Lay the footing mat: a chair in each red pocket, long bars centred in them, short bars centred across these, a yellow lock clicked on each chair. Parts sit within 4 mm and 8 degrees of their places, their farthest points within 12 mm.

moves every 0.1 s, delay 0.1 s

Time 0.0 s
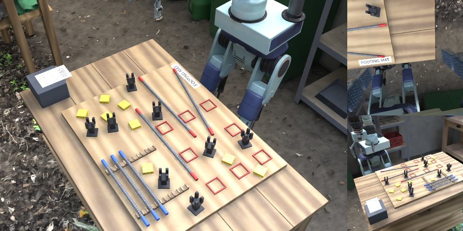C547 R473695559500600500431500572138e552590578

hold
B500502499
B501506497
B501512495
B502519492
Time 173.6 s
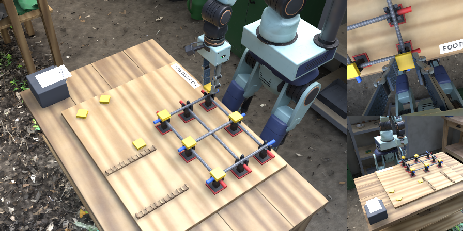C547 R533731498501600500442501581033e571592537

R500511500
R500510500
R500511500
R500513500
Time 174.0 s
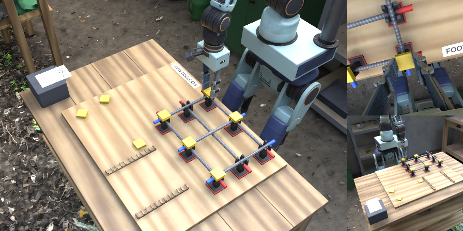C547 R532735498501600500441501581033e567593534

R500517500
R501517500
R501516500
R501512500
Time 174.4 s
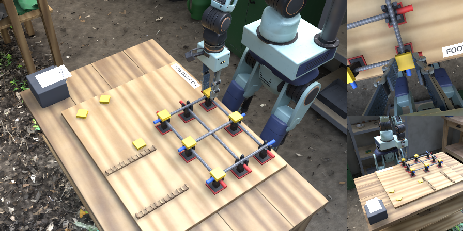C547 R532736498500600500441500581033e566594534

R501509500
R501508500
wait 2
R500503500
R501498500
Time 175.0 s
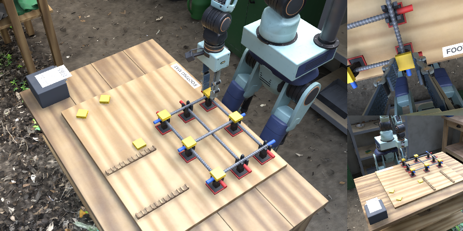C547 R532736498500600500441500581033e567594534

R501497500
hold
hold
hold
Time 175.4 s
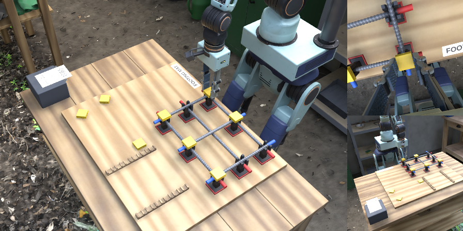C547 R533735498501600500441501581033e567593535

R500501500
R500503500500500500515
hold
hold
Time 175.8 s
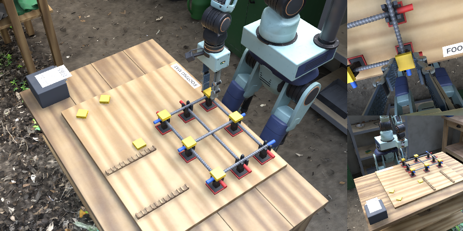C547 R533736498501600500441500581040e567593534

hold
R499499500
R499494500
R498488500
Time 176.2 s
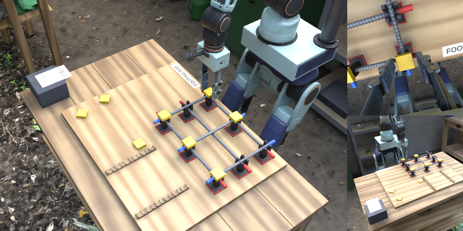C547 R532735498501600500441501581048e567593534

R489481501
R477479502500502500500
R464486503500505500500
R455496503500508500500e474509500
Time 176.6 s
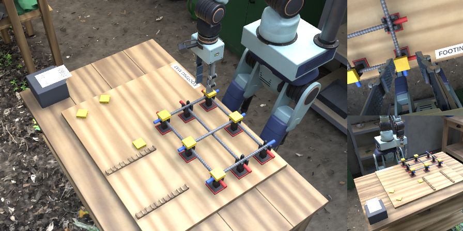C547 R525727498500600499443501582048e570592537

R450505504500510500500
R448509504500512500500
R450510504501512500500
R451511504501512501500
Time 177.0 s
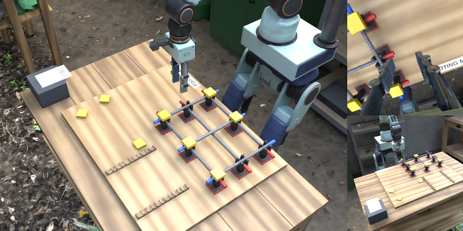C547 R504729499502600500457501590048e557597536

R450511504500512501500
R450511503500512501504
R451510503500512501500
R451511503500511501500
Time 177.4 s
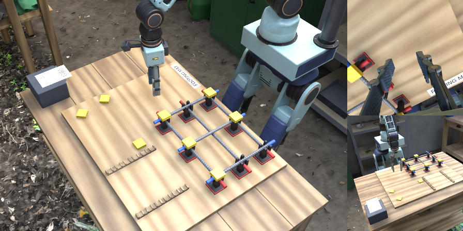C547 R482734501502600500474500596052e542606533

R450511504500512501500
R450511504500512501500
R453510503500511502500
R455509503500510502500
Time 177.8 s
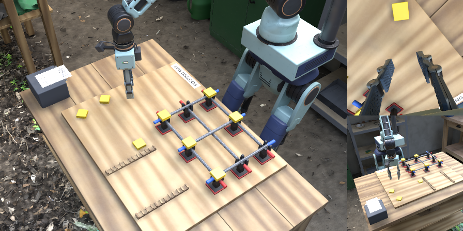C547 R460739502502600500491500600052e529619530

R461508503500508501500
R467507502500507501500
R474506502500504501500
R480504501500502501500
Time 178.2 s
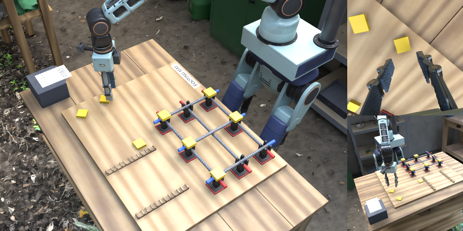C547 R444742503501600500503500600052e519633528

R486503501
R491501500
hold
R499500500
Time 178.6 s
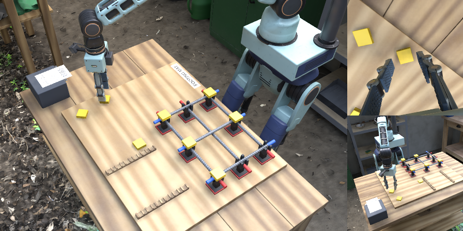C547 R438743503501600500504500600052e515640528

hold
hold
R500509500
R500518500
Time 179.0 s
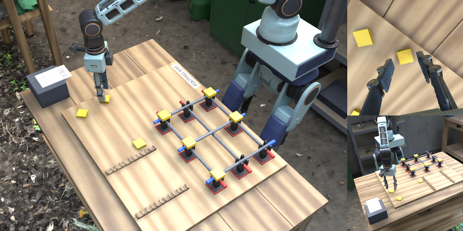C547 R438744503501600500504500600052e515640528

R500520500
R500514500
R500507500
hold
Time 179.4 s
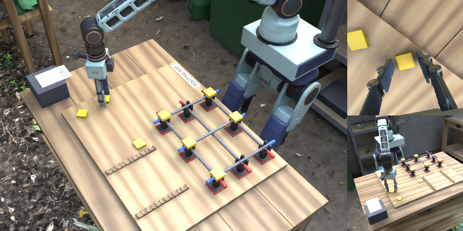C547 R439751503501600500504500600052e514643528

hold
R500500500500500500460
R500500500500500500460
R500500500500500500460
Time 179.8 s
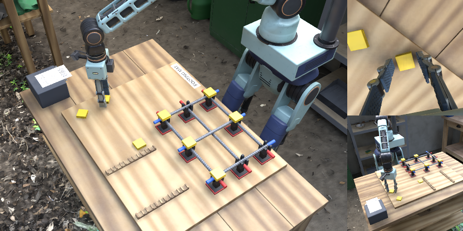C547 R439751503501600500504500600048e514644528

R500500500500500500460
R500500500500500500490
R500500500500500500490
R500500500500500500490
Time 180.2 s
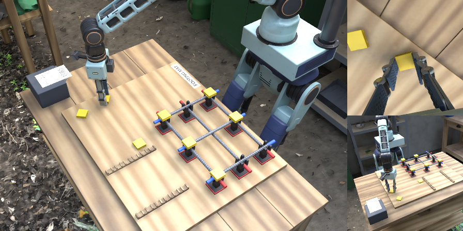C547 R439751503501600500504500600033e514643528

R500499500
R500498500
R502494499
R506490498500499500500
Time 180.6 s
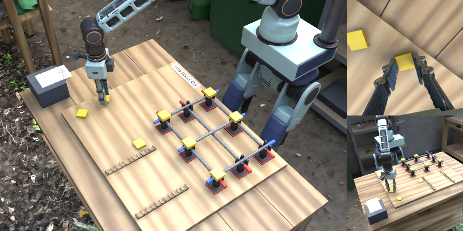C547 R439750503501600500504500600033e514643528

R519485495500496500500
R533482491500494500500
R542482488500490500500
R547484487500487499500
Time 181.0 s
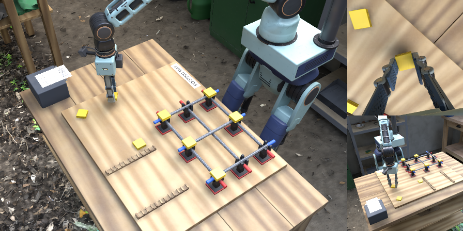C547 R449744500500600500497500600033e519633528

R548486487500486499500
R549486487500486499500
R549486487500486499500
R549486486500486499500e526475505
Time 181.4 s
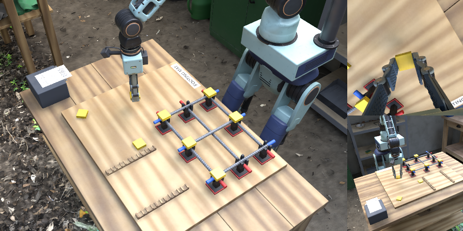C547 R470737495500600500476500597033e532617528

R548486486500486499500
R548487488500486499500
R548487487500486499500
R544489488500488499500
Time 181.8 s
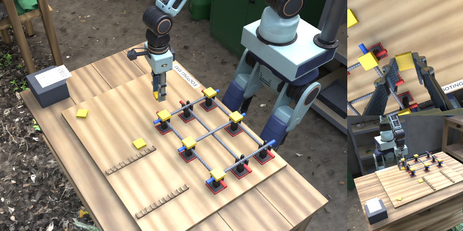C547 R492731490499600500456500590033e544606530

R539491489500490498500
R533493491500492499500
R527496492500494499500
R521499494
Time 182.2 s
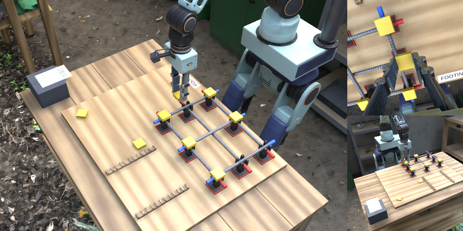C547 R508728486500600499443500582033e555599531

R513502496
R507503497
hold
R500501500
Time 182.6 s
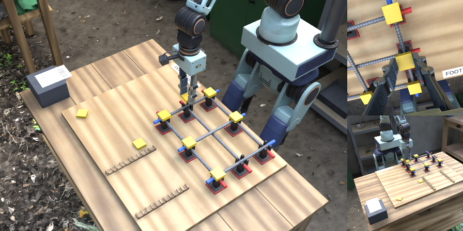C547 R513728484501600499442501582033e557598530

hold
hold
R500509500
R500516501
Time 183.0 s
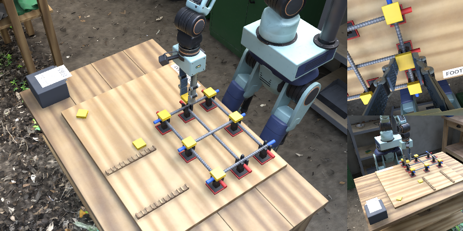C547 R513729484501600499442501582033e557598530

R500516500
R500511500
R500511500
R500512500
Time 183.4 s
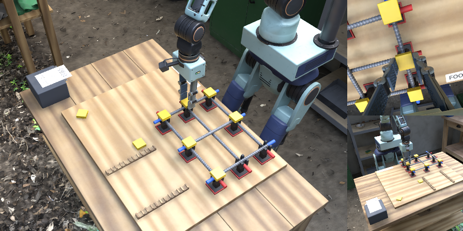C547 R513735484501600499442501582033e554600528

R500513500
R500517500500499500500
R500518500
hold
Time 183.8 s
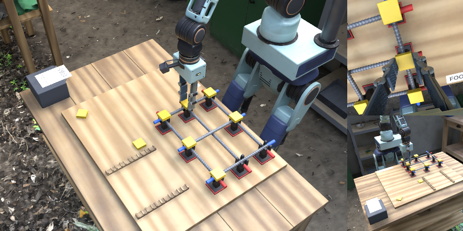C547 R513736484500600500442500581033e553601527

R500513500
R500509500
R500508500
hold
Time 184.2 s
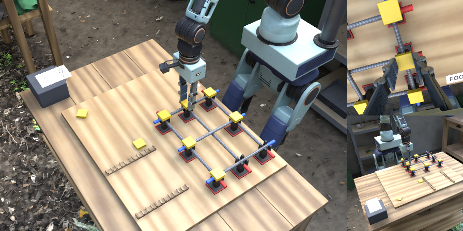C547 R513736484500600500442500581033e553601527

hold
R500502500
R500498500
R500497500
hold
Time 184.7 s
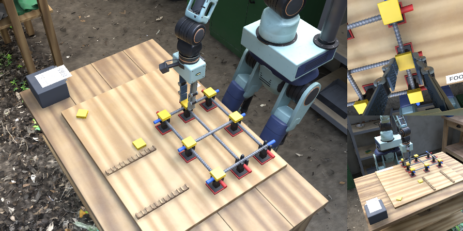C547 R513736484501600500442500581033e554601528

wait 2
R500500500
R500501500500500500515
R500501500
hold
